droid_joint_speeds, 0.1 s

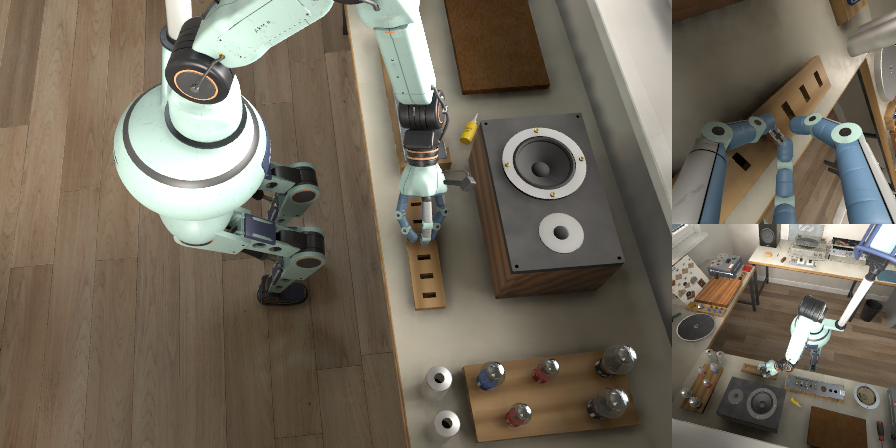R joints 16 30 123 -85 41 -145, 342 -292 42, -4 -70 -71, -88 -32 36, 19, tips 0 -19 146, 13 8 144, -16 11 147. Torso joints 195. Base. Camera 135 -799 1202, 3 43 -90, 99 -11 -2

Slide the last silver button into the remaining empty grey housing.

[-0.01, -0.31, 0.02, 0.34, 0.04, -0.43, 0.97, 0.000, 0.000, 0.000, 0.000, 0.000, 0.000, 0.000, 0.000, 0.000, 0.000, 0.000, 0.000, 0.00]
